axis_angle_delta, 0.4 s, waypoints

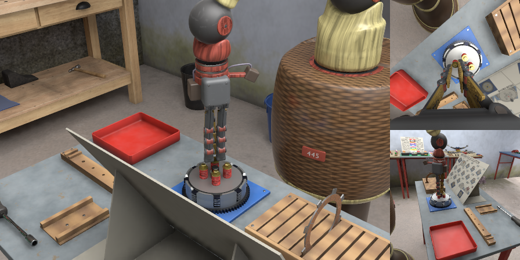R 454 -131 103, 0 0 -100, 68 73 0, 16. Camera 1154 331 620, -71 -51 -49, -57 82 -3

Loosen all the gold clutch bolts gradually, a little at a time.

position: 2.5 -0.3 0.1; rotation: 0.00 0.00 -1.00 50.8
